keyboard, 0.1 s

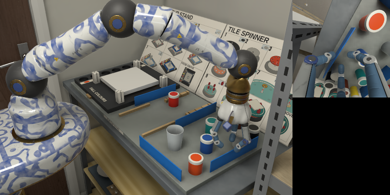R 232 563 714, -1 100 0, -55 -1 83, 36, tips 0 -26 147, 23 13 147, -23 13 146. Base. Camera 644, -1 49 87, 100 3 0

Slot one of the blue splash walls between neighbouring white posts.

> x1
